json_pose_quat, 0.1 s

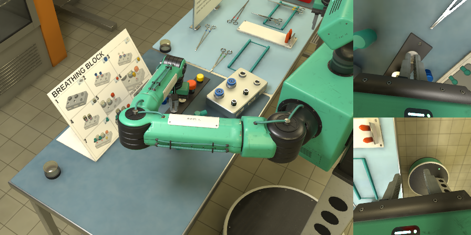R 304 -491 181, 0 0 -100, -95 -32 0, 49. L 553 155 36, 0 1 -100, 83 55 0, 8. Base. Camera -156 938 1158, 44 -50 -75, -75 -66 0
{"right": {"position": [0.304, -0.491, 0.181], "rotation": [0.002, -0.813, 0.582, 0.000], "gripper": 0.049}, "left": {"position": [0.553, 0.155, 0.036], "rotation": [0.004, -0.474, -0.881, -0.002], "gripper": 0.008}, "base": [0.000, 0.000, 0.000]}

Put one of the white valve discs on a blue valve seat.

{"right": {"rotation": [0.001, -0.813, 0.582, 0.000]}, "left": {"position": [0.552, 0.156, 0.037], "rotation": [0.003, -0.474, -0.881, -0.002], "gripper": 0.000}}
